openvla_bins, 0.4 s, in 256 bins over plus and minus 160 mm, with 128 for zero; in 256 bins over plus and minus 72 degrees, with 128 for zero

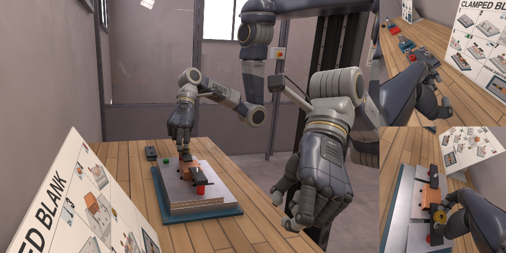R -15 67 806, -3 96 26, -21 25 -94, 25, tips 16 27 124, 24 67 125, 7 67 126, -10 41 58, -21 41 52. L 132 135 371, -45 85 28, 9 -27 96, 22, tips 17 -21 106, 17 -72 108, 6 -44 74, -10 -41 66, -21 -39 59. Base. Camera 1212, 3 -96 -27

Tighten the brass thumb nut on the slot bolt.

128 128 128 126 186 144 25 128 132 127 128 127 127 127 126 127 128 129 127 128 128 128 128 128 128 128 128 128 58 128 128 128 128 128 128 128 128 128 128 128 128 128 128 128 128 128 128
